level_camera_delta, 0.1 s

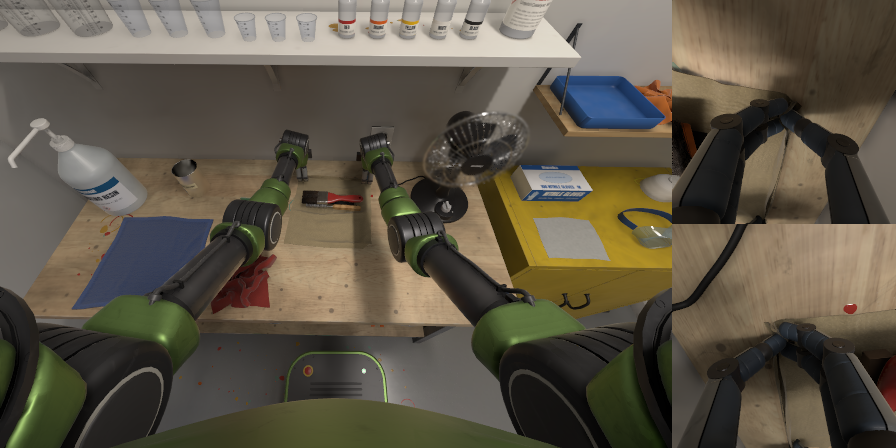R 118 759 675, 0 100 0, -6 0 -100, 0, tips 0 -6 145, 12 3 147, -12 2 146. L -128 759 691, 0 100 1, -4 -1 100, 0, tips 0 5 145, 12 -5 146, -12 -6 147. Base. Head 0 58. Camera 1677, 0 85 53, 100 0 0

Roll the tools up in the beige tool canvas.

R500492496499500500500t500531479i500474484m500474484 L499493495t500468478i500525486m500527484 B500500500
